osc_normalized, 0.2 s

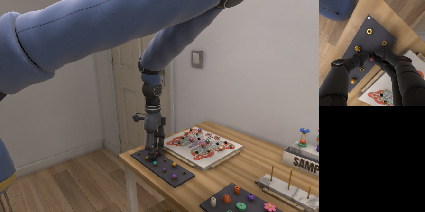R 584 -384 31, 0 1 -100, 99 14 0, 16, tips 0 -20 176, 15 18 178, -15 18 178. Camera -161 -796 512, 84 43 -32, 44 -89 -4

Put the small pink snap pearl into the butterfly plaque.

[0.000, 0.000, 0.000, 0.000, 0.000, 0.000, 0.88, 0.000, 0.026, 0.003, 0.000, -0.024, -0.001, 0.000, -0.021, 0.000]
